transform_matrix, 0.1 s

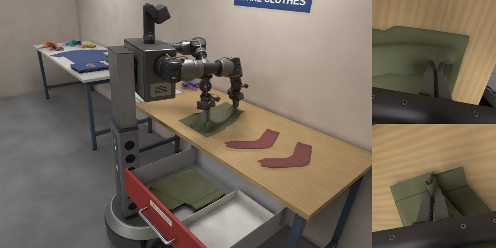R 687 3 230, 30 27 -92, 20 -95 -22, 5. L 351 -170 245, 4 -18 -98, -98 -21 0, 4. Base. Camera -493 -1484 968, 42 79 -44, 89 -45 4
right matrix: 0.933 0.205 0.296 0.687 0.123 -0.954 0.272 0.003 0.338 -0.217 -0.916 0.230; gripper: 0.005
left matrix: 0.209 -0.977 0.038 0.351 -0.961 -0.212 -0.177 -0.170 0.181 0.000 -0.984 0.245; gripper: 0.004
base: 0.000 0.000 0.000

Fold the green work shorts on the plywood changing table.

right matrix: 0.933 0.204 0.296 0.688 0.122 -0.954 0.273 0.002 0.338 -0.218 -0.915 0.219; gripper: 0.000
left matrix: 0.206 -0.977 0.044 0.350 -0.959 -0.211 -0.189 -0.171 0.194 -0.004 -0.981 0.227; gripper: 0.000
